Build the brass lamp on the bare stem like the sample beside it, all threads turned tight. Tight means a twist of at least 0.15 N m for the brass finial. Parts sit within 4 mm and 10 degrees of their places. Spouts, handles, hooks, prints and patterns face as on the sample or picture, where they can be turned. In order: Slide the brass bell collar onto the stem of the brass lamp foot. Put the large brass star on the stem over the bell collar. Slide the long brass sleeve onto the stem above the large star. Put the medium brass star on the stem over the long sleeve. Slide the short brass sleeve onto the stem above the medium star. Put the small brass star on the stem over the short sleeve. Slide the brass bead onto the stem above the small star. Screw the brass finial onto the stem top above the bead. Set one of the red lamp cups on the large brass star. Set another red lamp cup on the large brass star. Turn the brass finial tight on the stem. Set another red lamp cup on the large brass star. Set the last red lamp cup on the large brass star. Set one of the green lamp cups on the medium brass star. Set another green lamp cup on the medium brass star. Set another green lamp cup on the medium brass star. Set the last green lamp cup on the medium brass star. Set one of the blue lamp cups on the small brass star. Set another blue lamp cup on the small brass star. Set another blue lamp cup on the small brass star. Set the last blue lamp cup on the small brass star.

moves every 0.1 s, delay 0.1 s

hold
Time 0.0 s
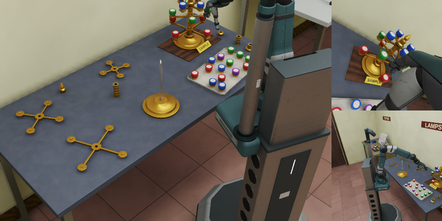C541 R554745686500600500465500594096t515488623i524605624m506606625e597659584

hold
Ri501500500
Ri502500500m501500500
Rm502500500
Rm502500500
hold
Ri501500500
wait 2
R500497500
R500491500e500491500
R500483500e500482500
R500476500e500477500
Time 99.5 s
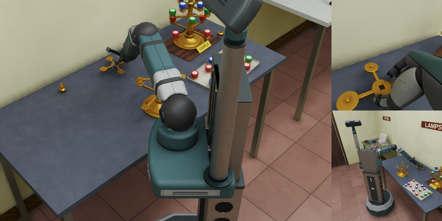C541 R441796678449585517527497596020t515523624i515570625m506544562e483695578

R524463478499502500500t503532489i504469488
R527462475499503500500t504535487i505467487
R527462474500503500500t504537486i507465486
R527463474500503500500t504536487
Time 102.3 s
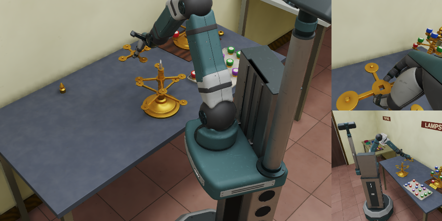C541 R469751630447585508510497599019t515523624i514570625m506545562e527649541

B434497576
B436497574
R499500500 B441498569
B447498563
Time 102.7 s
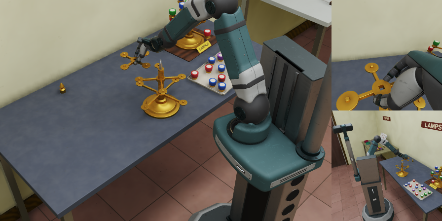C541 R470751618447585496488497599019t515523624i514570625m506545562e546649544

B454498556
B462499546
R500500500 B472500533
B483500521
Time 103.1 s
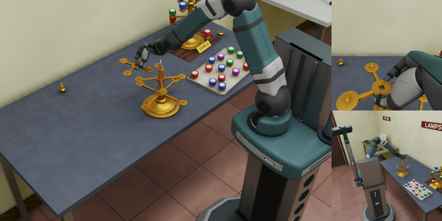C541 R471751611448585489475497597019t515523624i514570625m506545562e557649547

hold
R499499500
hold
hold
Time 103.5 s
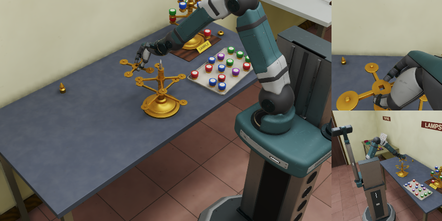C541 R471751610448585488474497596019t515523624i514570625m506545562e558649548

hold
hold
R508492499500501500500 B500500500
R518484498500502500500
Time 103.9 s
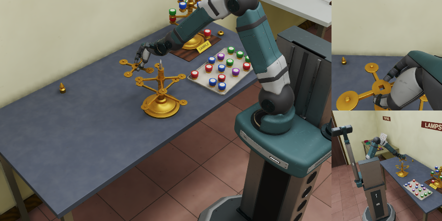C541 R472750610448585488474497596019t515523624i514570625m506545562e559648547

R528476498500503500500
R533474500500504500500
R537478503499506500500
R538484505499506500500
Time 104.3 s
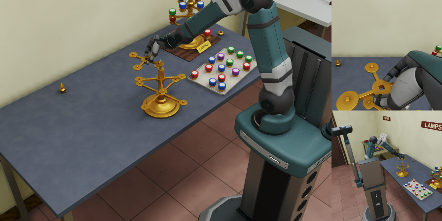C541 R485741610447584492480497598019t515523624i514570625m506545562e570642540

R533494506500505499500
R525503506500504499500
R513505504
R505502502500501500500
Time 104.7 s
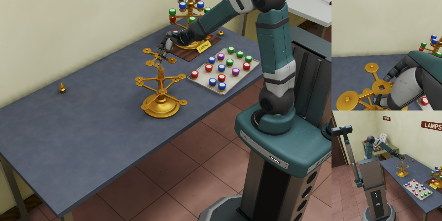C541 R496740612447585495486498599019t515523624i514570625m506545562e575640537

hold
hold
R500504501499502501500
R501509501498503503500
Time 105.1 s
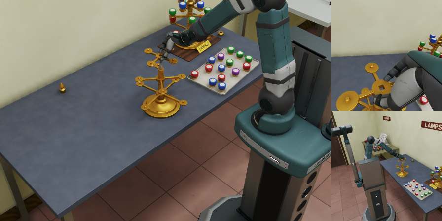C541 R496741612447584495487498599019t515523624i514570625m506545562e575640537

R501512501
R500512501
R500511500
R500512500500500500500
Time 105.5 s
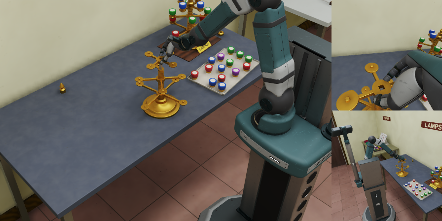C541 R496745612445583495489499599019t515523624i514570625m506545562e573641540

R500514500
R500517500
R500515500
R501513500
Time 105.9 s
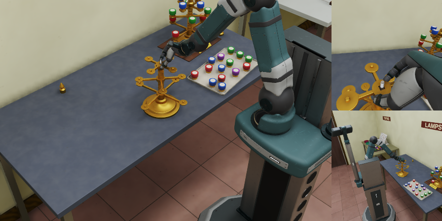C541 R496753612445583495489499599019t515523624i514570625m506545562e569644544

R501507500
hold
hold
R500500500500499499500
R499500500500498498500
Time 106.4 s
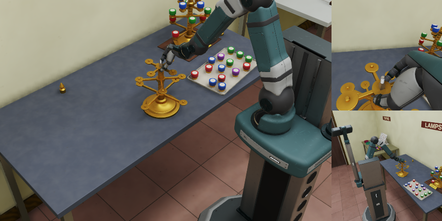C541 R496754612445583495489499599019t515523624i514570625m506545562e568644545

R499500500500498498500
hold
hold
R500501500t502518496i503484496
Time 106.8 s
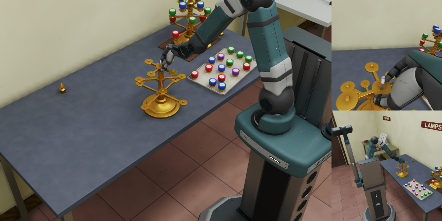C541 R496754612447585494488499599019t515523624i514570625m506545562e568644545

Rt501506499i501494499
Rt500499500i500501500
Rt499497500i499503500
Rt499496500i499504500
Ri500503500
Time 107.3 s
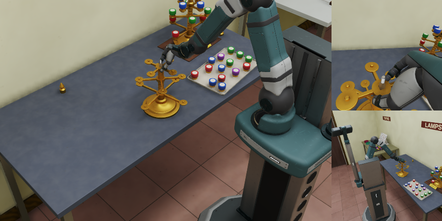C541 R496755612447585494488499599024t515520625i514573625m506545562e568644545

Rt500497500m500500502
Rt500499500m500499506
Rt501495500i501505500m500499508
R500499500t500495500i500506500m500499507
R500498500i500505500m500500506
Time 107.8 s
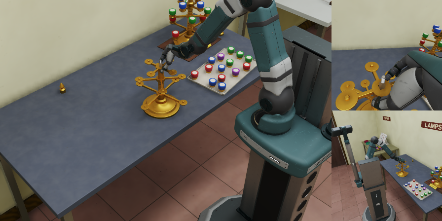C541 R496755612447585494488499599028t515517625i514576625m506544568e568644545

Ri500502500
R501498500500500500500m500500503
R507490501500501500500
R514480501500502500500
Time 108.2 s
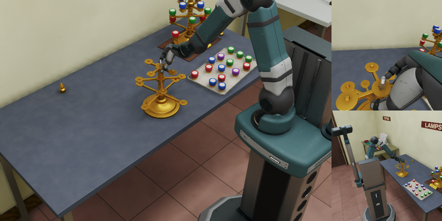C541 R496754612447585494488499599034t515513625i515580625m506543574e569643544

R517473498501501499500
R516471494501499497500
R513471491501498496500
R512473490501497496500
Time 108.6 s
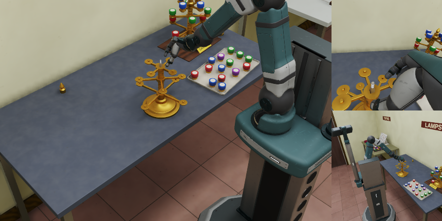C541 R503742611449586496488498599034t515513625i515580625m506543574e579639534

R507483493
hold
R499500500
hold
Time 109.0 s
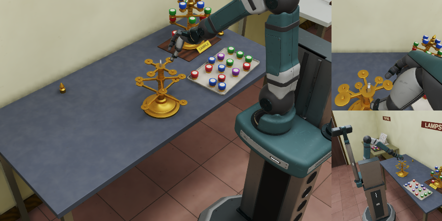C541 R505737608452587496486497599034t515513625i515580625m506543574e582638530

Ri500501500
Rt500498500i501504501m500500504
Rt500490501i503512502m499505523
Rt500481500i505519500m499528544
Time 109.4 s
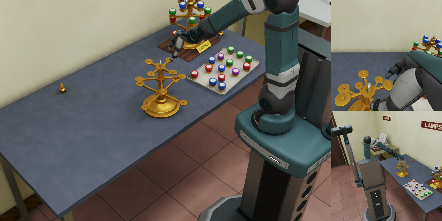C541 R505737608452587495486497599036t515512625i515583626m506543577e582638530

Rt500478498i507517499m500552545
Ri507514497m501553528
Rm502539509
Ri502503499m501520500
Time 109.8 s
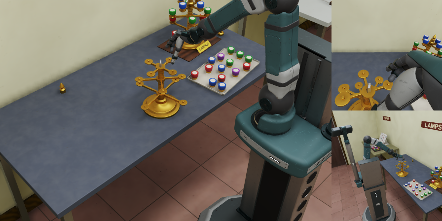C541 R505737608452587495486497599093t515490624i523603625m506593626e582638530

hold
hold
Rm500501500 B494500507
B483500522
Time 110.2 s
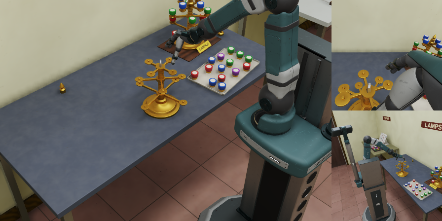C541 R505737608452587495486497599096t515488623i524604625m506606625e583638530

R501500501500499500500 B469499541
R502500501 B459498555
B452497564
B450497565
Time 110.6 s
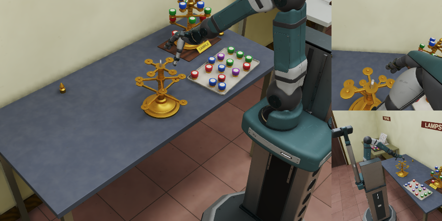C541 R506737604453588489473497596096t515488623i524604625m506606625e594638538

B453497560
B460498551
R499500499500500500500 B472499537
B486500518
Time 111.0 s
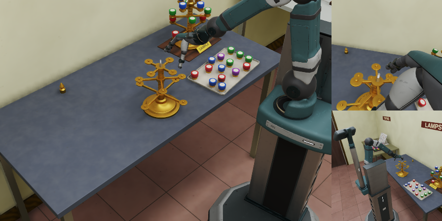C541 R509737600455588481457497590096t515488623i524604625m506606625e606638549

R499500499 B493500501
B488500489
B476500478
R502500504 B464501468
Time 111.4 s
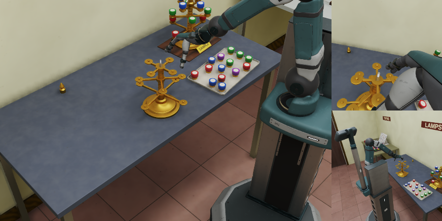C541 R510737602456588482456497590096t515488623i524604625m506606625e607638551

B454501459
B446502453
B440503447
R501499501 B435503443
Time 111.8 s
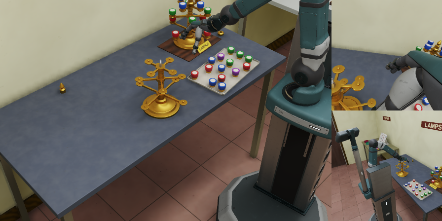C541 R530737635454588488469497595096t515488623i524604625m506606625e622638574

B433503443
R501500500500500500500 B432504442
R501500500 B435504443
B439503448
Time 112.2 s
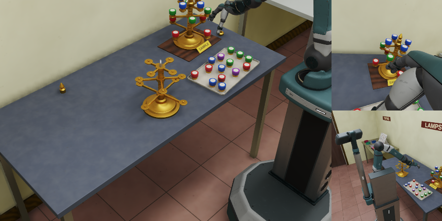C541 R563737673452588496486497599096t515488623i524604625m506606625e642638597

B446502455
B453502460
B463502467
B473501477
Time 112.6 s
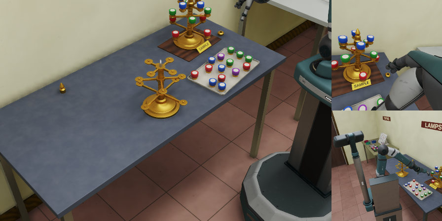C541 R593737698452588502499497600096t515488623i524604625m506606625e660638611

R499500499 B485501489
R498500499
hold
hold
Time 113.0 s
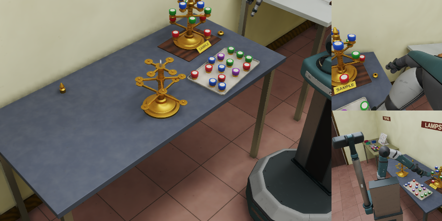C541 R600737704452588503502497600096t515488623i524604625m506606625e663638614

R501500500
hold
hold
hold
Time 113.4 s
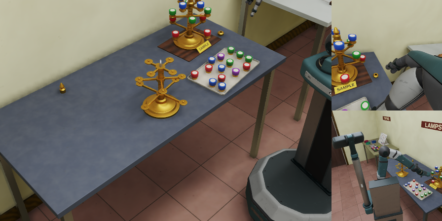C541 R600737703452588503502497600096t515488623i524604625m506606625e663638613

hold
R496508510501498497500t500504501i500498501m500498500 B500500500
R491518521501496495500t500517501i500488500m500488500
R487526531501494493500m500488500
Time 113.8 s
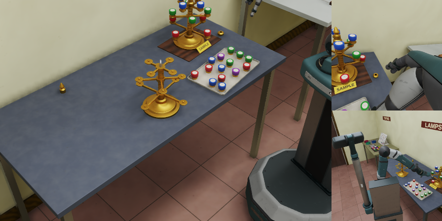C541 R599739706454589503500496600096t515490623i524603625m506605625e660639619

R486530536502493491500t500513500i500490499m500488500
R486531537503492491500t500512500i500489500m500488500
R486532538502492491500t500507500i500488500m500488500
R486532538502492491500t500507500i500494500m500488500
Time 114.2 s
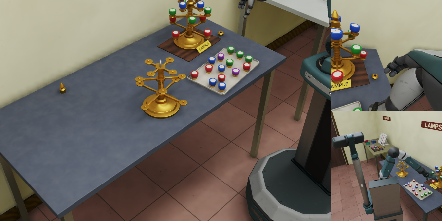C541 R593752721466594501489495599064t515509624i524587625m506589625e650647637

R486532538502492491500t500504500i500495500m500495500
R485532538503491492500t501500500i500499500m500500499
R485532538503491492500t501507500i500495500m500498500
R485532538502491492500t500501500i500498500
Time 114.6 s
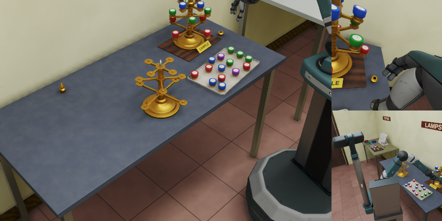C541 R588766737478598499475495597054t515513624i524581625m506582625e641661654

R486532537502491492500t500508500i500496500m500495500
R486532537502491492500t500498500i500501500m500499500
R486533537502491492500t500498500i500501500
R486534535502491493500
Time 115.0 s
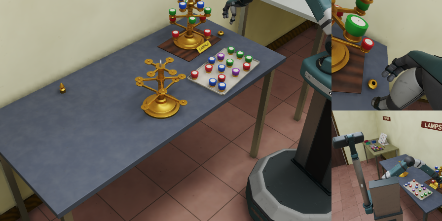C541 R582780752491600499462498593046t515517624i524578625m506579625e635679666

R488535532502492493500
R491533523501494496500
R495528513501497498500
R498516505
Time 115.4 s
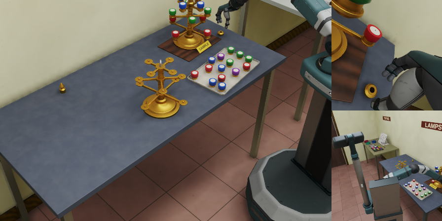C541 R578793763499600499454501589050t515515624i524579625m506579625e631695673

hold
hold
hold
hold
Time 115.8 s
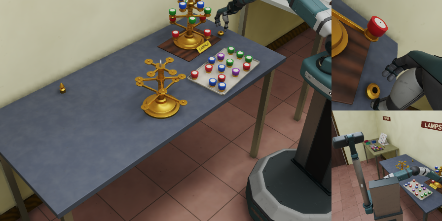C541 R578797765500600500453500588050t515514624i524579625m506579625e631699674

R500510501
R500520501
R500522501
R500518500t500506500i500494500m500494500
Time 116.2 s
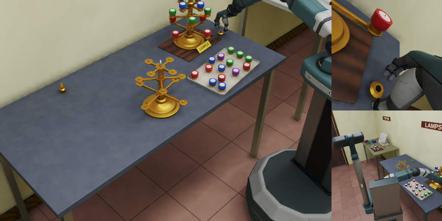C541 R578803765500600500453500588050t515514624i524579625m506579625e630704675

R500511500t500512500i500488500m500488500
R500505500t500512500i500488500m500488500
Rt500504500i500496500m500496500
Rt500505499i500498499m500498499
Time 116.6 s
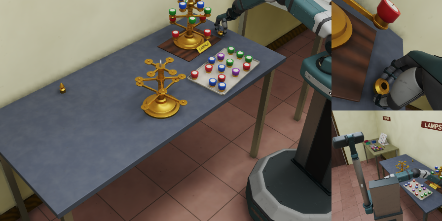C541 R578806765500600500453500588029t515524625i524569625m506568625e630706676

Rt501511497i499495498m500496498
Rt502519495i499491498m500492497
hold
Ri499490498m500492498
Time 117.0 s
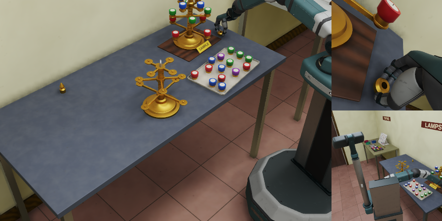C541 R578806765500600500453500588025t516527624i524569625m506567624e630706676

R500499500i499489498
R500496500m499492498
R500492500t501517495
R500489499
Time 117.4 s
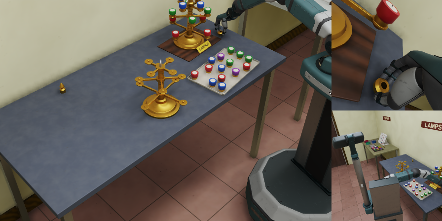C541 R578805765500600500453500588025t516527624i524568625m506566625e630706676

R500485497500499500500
R500476488
R500469477500498500500
R499466464500497500500
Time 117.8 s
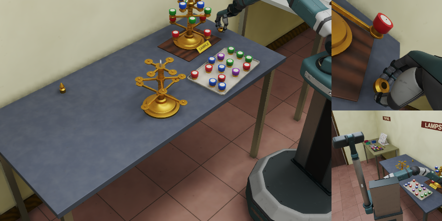C541 R578797762500600500452500588025t515527624i524568625m506566625e630699674

R498468456500496500500
R496471452499495499500
R494472451499495499500
R490473451499494500500
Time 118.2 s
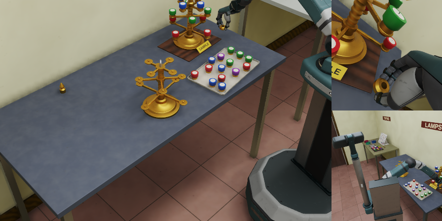C541 R576783741500600501446500584025t515527624i524568625m506566625e632674661

R487474451499493500500
R482476451499492500500
R478478452499492500500
R474479453499491500500
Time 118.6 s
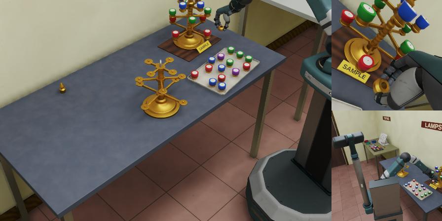C541 R570773721500600501437499578025t515527624i524568625m506566625e632662649

R471480453499490500500
R469481453499490500500
R468482454500490500500
R468483455500490500500
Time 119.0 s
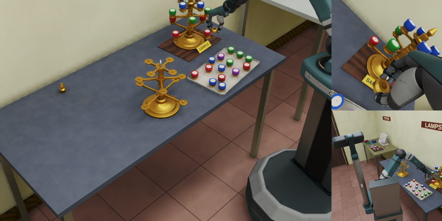C541 R558765702500600501427500568025t515527624i524568625m506566625e631656638

R468484454499490500500
R468484454499490500500
R468484453500489500500
R468484453500489500500
